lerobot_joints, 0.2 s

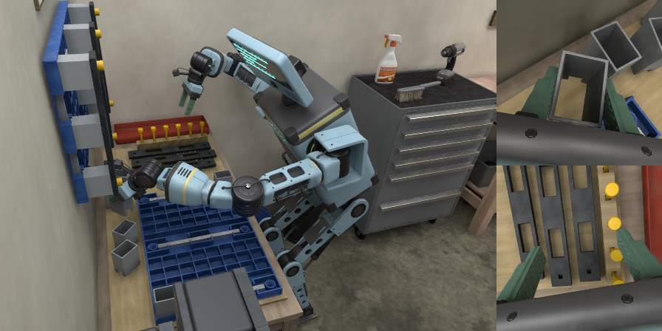R joints 145 76 -88 125 -86 90 44, 456 -351 227, 38 4 -92, 9 -100 -1, 80. L joints 113 15 -74 54 -96 51 -12, 768 41 117, 50 -52 -69, -72 -69 0, 46. Torso joints 346. Base. Camera 738 1171 974, -30 -77 -56, -94 33 5
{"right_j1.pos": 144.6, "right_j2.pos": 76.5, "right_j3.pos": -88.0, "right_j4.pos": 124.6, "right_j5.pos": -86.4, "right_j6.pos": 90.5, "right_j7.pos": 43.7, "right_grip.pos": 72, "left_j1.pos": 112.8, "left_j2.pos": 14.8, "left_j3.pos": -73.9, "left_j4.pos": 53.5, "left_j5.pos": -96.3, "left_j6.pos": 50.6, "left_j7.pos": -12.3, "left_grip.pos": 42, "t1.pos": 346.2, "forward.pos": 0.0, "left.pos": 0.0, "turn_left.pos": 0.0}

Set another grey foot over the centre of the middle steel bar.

{"right_j1.pos": 144.6, "right_j2.pos": 76.4, "right_j3.pos": -88.0, "right_j4.pos": 124.6, "right_j5.pos": -86.4, "right_j6.pos": 90.5, "right_j7.pos": 43.7, "right_grip.pos": 72, "left_j1.pos": 114.8, "left_j2.pos": 23.0, "left_j3.pos": -76.5, "left_j4.pos": 69.4, "left_j5.pos": -103.1, "left_j6.pos": 52.0, "left_j7.pos": 4.5, "left_grip.pos": 34, "t1.pos": 346.2, "forward.pos": -0.3, "left.pos": 0.1, "turn_left.pos": 0.0}
